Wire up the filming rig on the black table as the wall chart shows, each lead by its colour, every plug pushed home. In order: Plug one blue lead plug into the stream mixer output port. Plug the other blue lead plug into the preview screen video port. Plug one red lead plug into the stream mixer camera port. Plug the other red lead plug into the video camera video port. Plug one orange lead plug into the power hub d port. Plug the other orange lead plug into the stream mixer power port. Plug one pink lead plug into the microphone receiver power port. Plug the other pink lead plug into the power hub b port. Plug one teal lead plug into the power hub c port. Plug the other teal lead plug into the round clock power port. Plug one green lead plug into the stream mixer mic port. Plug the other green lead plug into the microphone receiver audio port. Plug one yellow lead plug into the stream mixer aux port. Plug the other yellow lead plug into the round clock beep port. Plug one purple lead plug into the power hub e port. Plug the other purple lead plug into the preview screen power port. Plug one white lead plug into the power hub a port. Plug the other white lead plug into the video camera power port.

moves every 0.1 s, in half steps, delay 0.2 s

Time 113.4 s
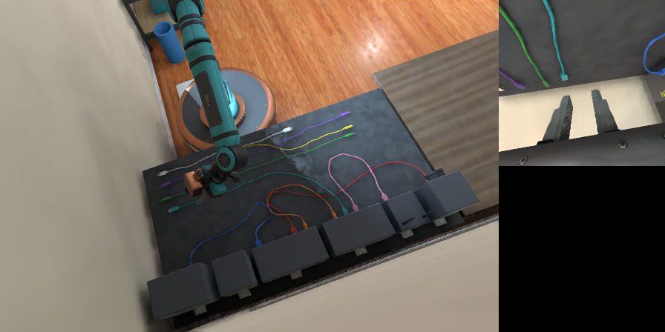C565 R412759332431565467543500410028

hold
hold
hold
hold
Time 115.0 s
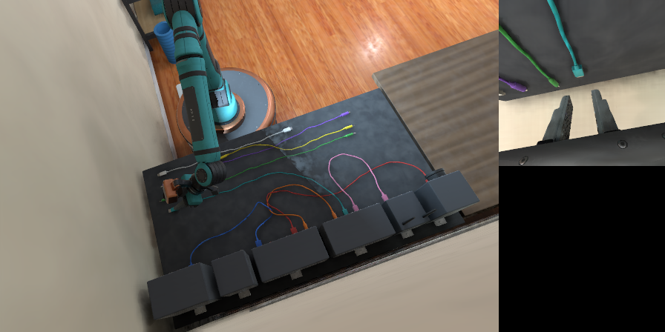C565 R394771329428565475533500406028

R494536500
hold
hold
hold
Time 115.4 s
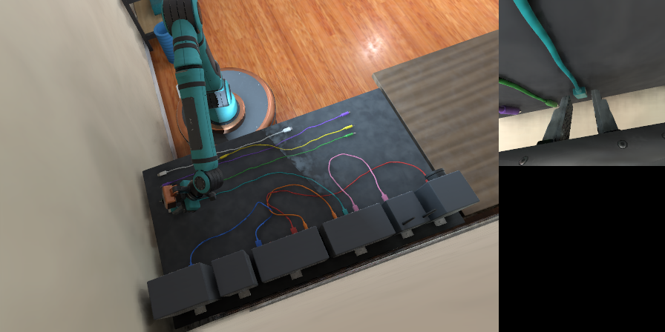C565 R392779328428564475533500406028

hold
R501498503500502500472
hold
hold
R499498502
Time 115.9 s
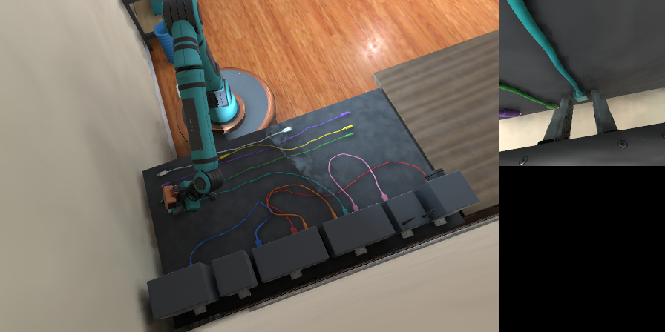C565 R392779328428564475532500405015

R499490502
R499476502
R503454497500496500500
R511430491500490500500
R525422483500480500500
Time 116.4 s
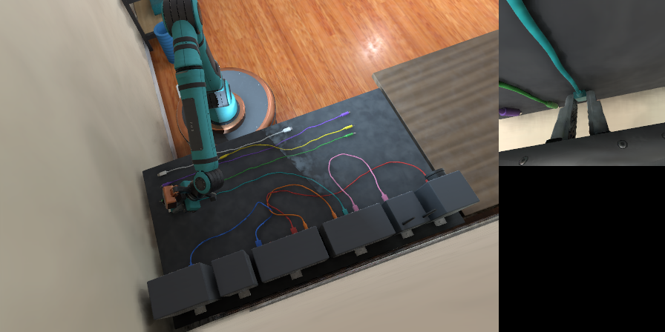C565 R392777328428565476532500405015

R541432474499468502500
R554452467497458501500
R561476461498454499500
R562488463498452499500
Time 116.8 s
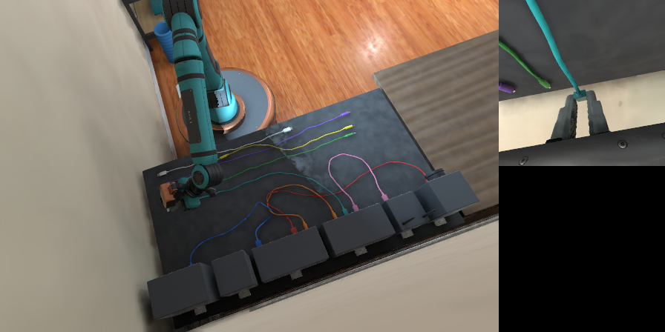C565 R397766325431564467543501410015

R562496463500452500500
R563498466500450500500
R563498467498450499500
R563498468499452499500
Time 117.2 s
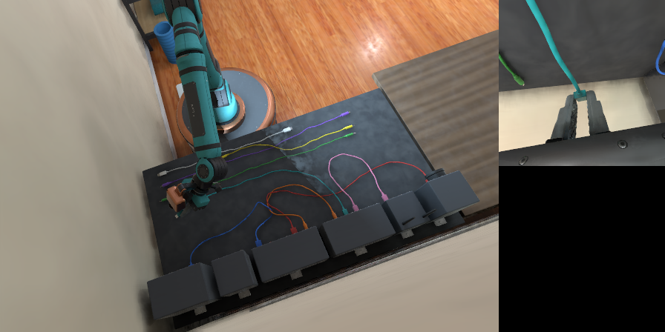C565 R407764319442564450566501425015

R562498470499452499500
R563500470499452498500
R563498471499450498500
R564498471499450498500
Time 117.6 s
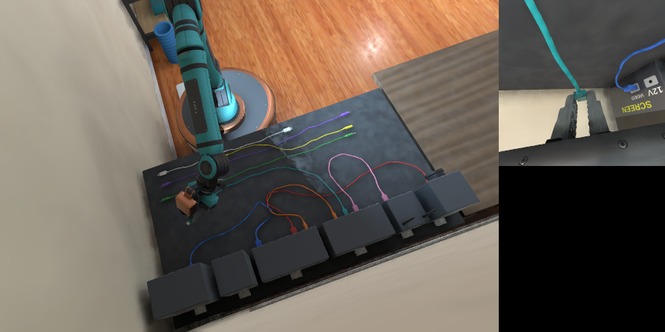C565 R417764313457564436584501445015

R564498472499450498500
R564500473501452497500
R564500472501452497500
R563498473499454498500
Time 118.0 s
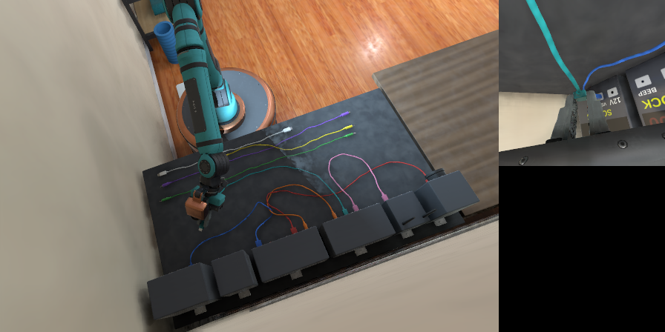C565 R428764308477564427596501471015

R560498474500454500500
R557498476498458500500
R554502472498460500500
R552506470498464498500
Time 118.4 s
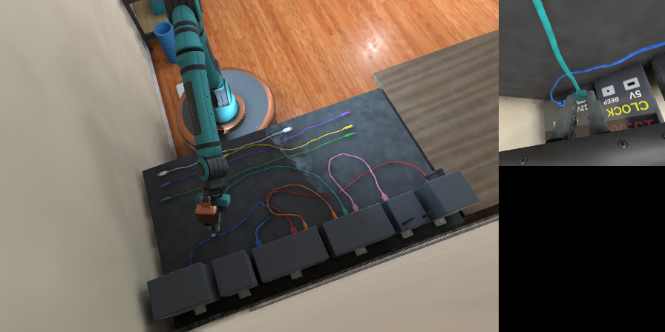C565 R440764303499565424600501499015

R552510465500464498500
R557516458500464498500
R555518454498466500500
R546518456498474500500
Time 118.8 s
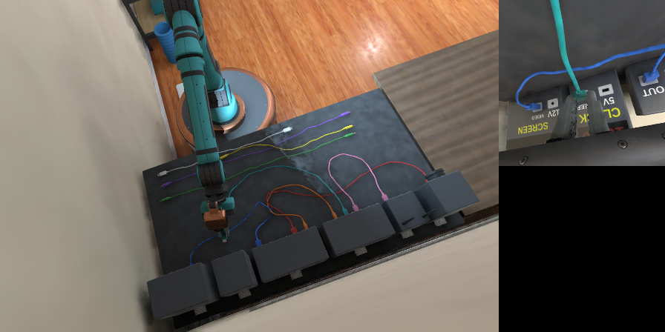C565 R447766298513565425599500517015

R533512469498482500500
R517504484
hold
hold
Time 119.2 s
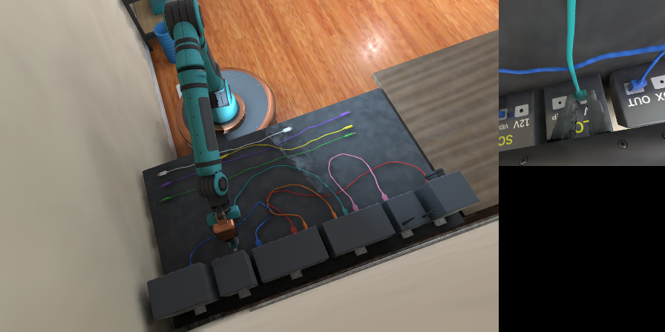C565 R455769291524564427595501531015

hold
hold
R501500498
R502504494
R503504491
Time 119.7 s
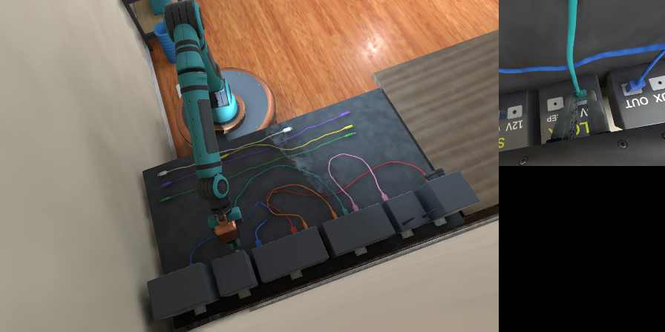C565 R455769291524564427595500532015

R503502491
R503498491
R504496489
R504496489
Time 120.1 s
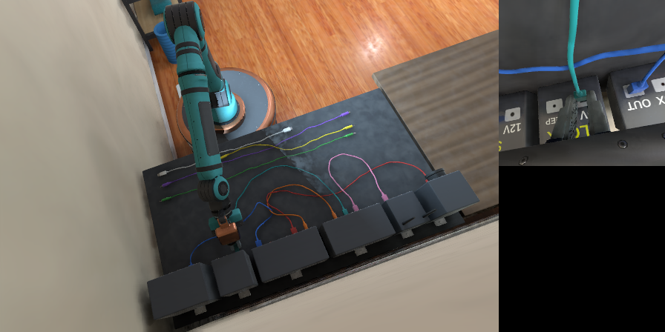C565 R456770289524564427595500532015

R504498489
R504498489
R505498487
R505498485
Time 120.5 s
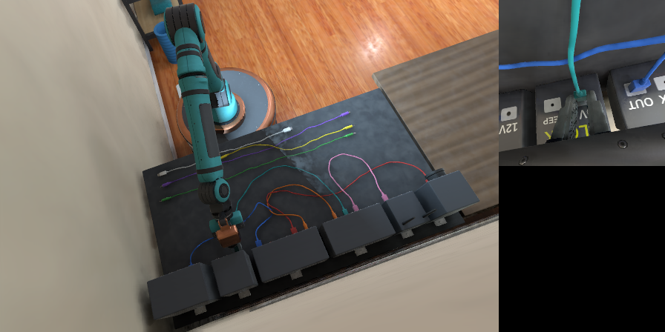C565 R456770287524564428595500532015

R506498483
R506498481
hold
R499498502500500500500
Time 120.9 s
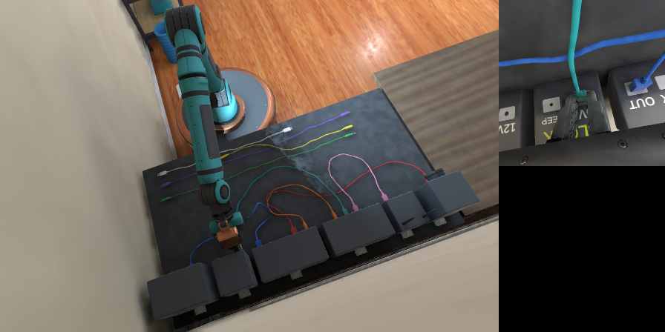C565 R457770286524565428595500532015

R499498502498500499500
hold
hold
hold
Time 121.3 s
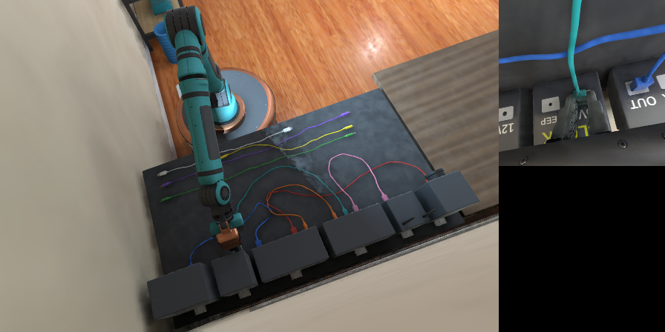C565 R457770286525565428595500532015

hold
R500498500500500500510
hold
hold
hold
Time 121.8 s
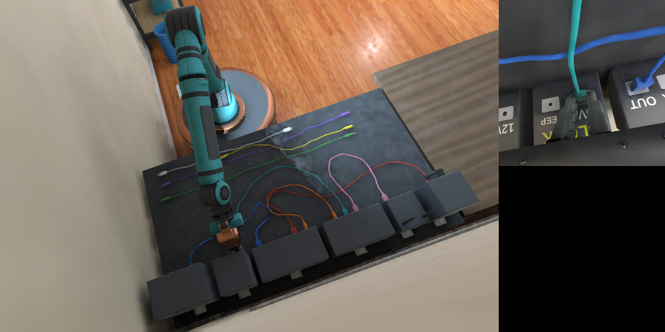C565 R457770285524565428595500532025

R499494504
R495478513
R490460522
R481444531498506499500
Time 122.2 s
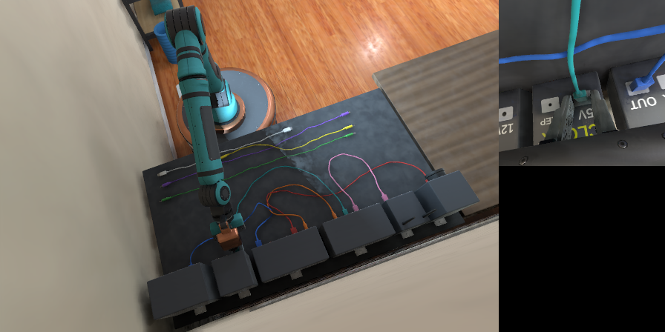C565 R457770286524565428595500532025

R469442536498514499500
R451452547500524500500
R434464557500534500500
R423478568500540500500
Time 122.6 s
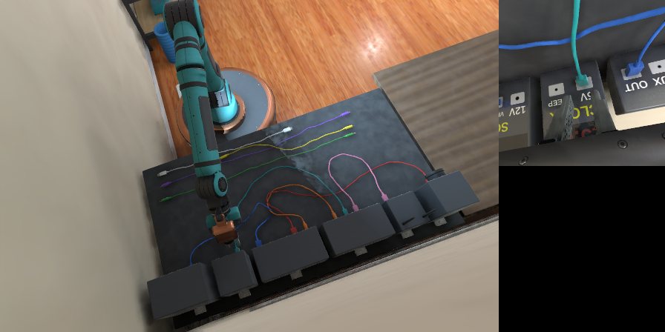C565 R453761291520564426596500526025

R418486572500542500500
R415494573500544500500
R410496577500546500500
R407498580500548502500
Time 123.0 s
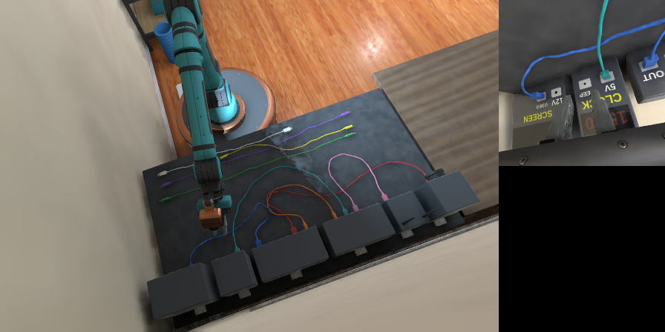C565 R440759302503564424600500504025

R406498584500548502500
R405498585500548502500
R406498586500550502500
R405498587500550502500
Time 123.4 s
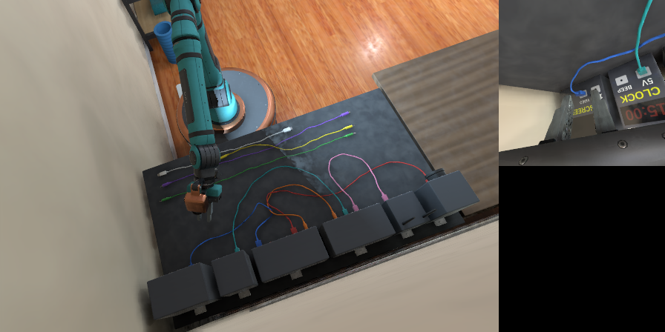C565 R425759316483564425597500478025

R406498589501550502500
R406498590500550500500
R407500590500550500500
R410502586501548502500
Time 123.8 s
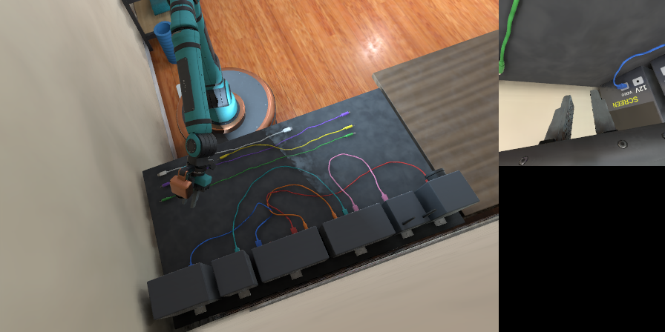C565 R409758330463564433587500452025

R419502581503544501500
R433502568503536500500
R449500551503528500500
R468500533501518501500
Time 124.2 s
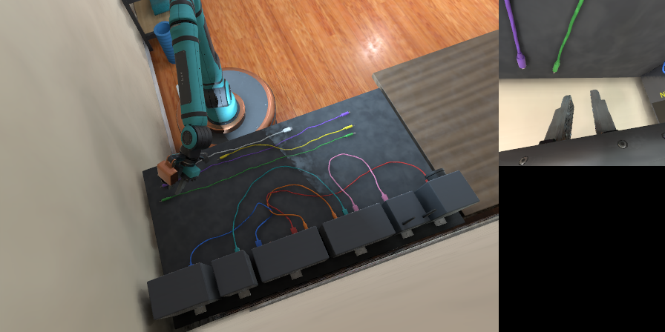C565 R394759344447564445571499430025

R485500518
hold
hold
hold
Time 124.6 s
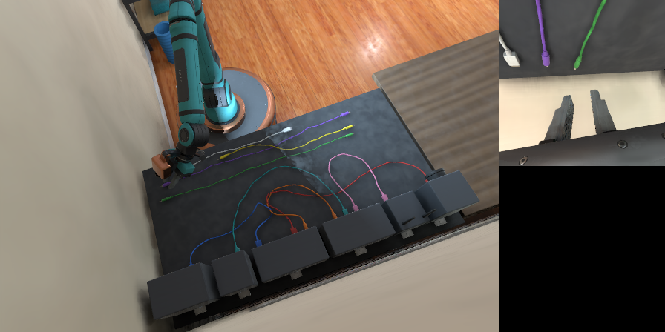C565 R391759347443564448567500426025

hold
R491506492500508500497
R482518484500514500500
R470534470500524500500
R464546465500532500500
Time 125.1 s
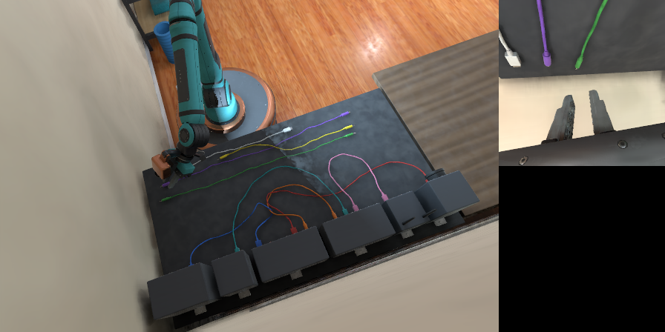C565 R390760346442564450565500424022

R463552466500538500500
R467554471500540500500
R474552481500540500500
R481550489499536502500
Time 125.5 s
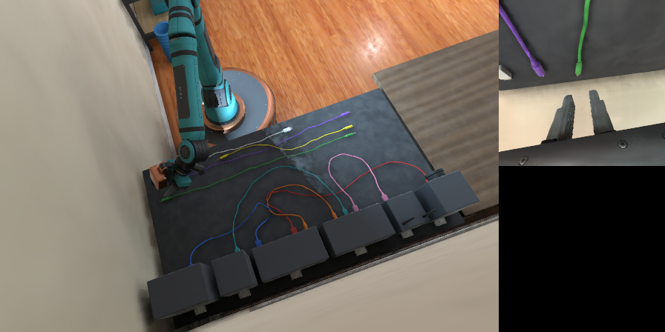C565 R384768340433565463549500413022

R489544495499528502500
R494536500
R497526501500508500500
R499516502
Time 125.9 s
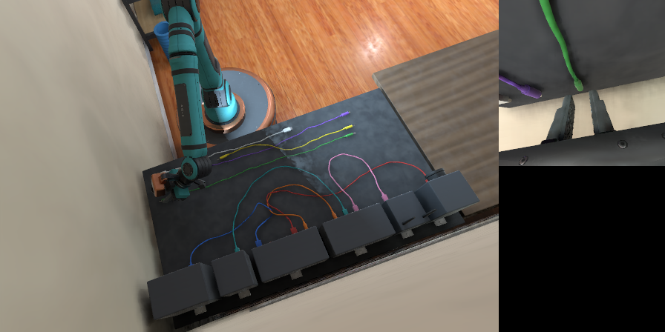C565 R382777338428564475533500406022

hold
hold
hold
hold
